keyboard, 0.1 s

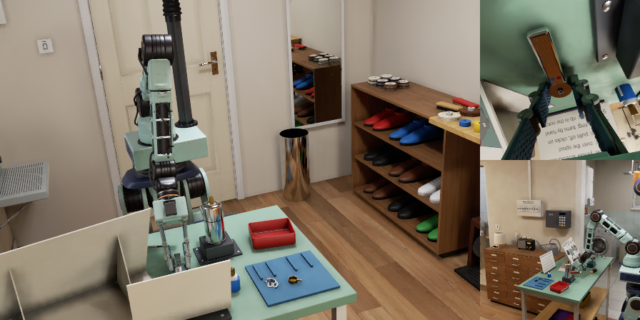R -239 808 1275, 14 75 -65, 98 0 21, 33. Base. Camera 838, -3 37 93, 100 8 0

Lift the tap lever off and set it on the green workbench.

> d1 f1 x13
